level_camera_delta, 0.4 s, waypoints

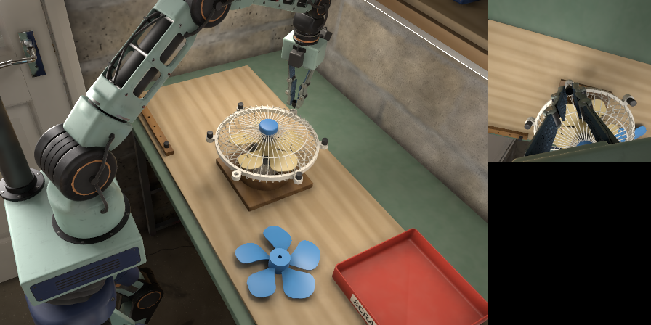R 178 725 990, 0 100 1, 85 1 -53, 14. Base. Camera 913, 4 70 71, 100 -5 0

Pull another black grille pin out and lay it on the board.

R460460500500500500486 B500500500
